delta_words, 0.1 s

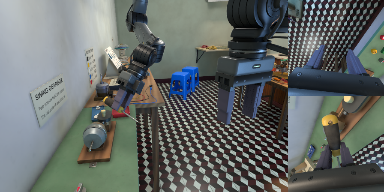R -101 251 570, -48 81 -33, 47 56 68, 26. L 193 177 340, 0 100 1, -95 0 -32, 58. Base. Camera 409, -2 35 94, 100 4 0

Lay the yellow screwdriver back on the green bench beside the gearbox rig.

R down 13 away 1 tipaway 1 cw 7 tipright 5 close 26 L right 0 tipaway 0 B500500500
